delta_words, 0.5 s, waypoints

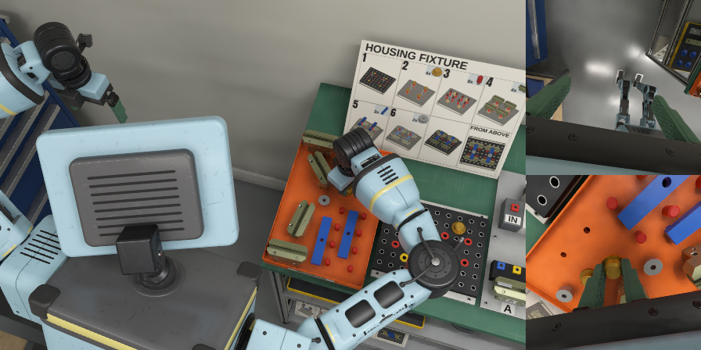R 118 1225 574, 0 100 0, -74 0 -67, 23. L -438 932 644, 0 100 0, 94 0 -35, 110. Base. Camera 1294, -7 89 45, 100 8 0

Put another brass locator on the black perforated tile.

R right 141 up 19 near 59 ccw 5 close 23 L right 0 tipaway 0 B500500500
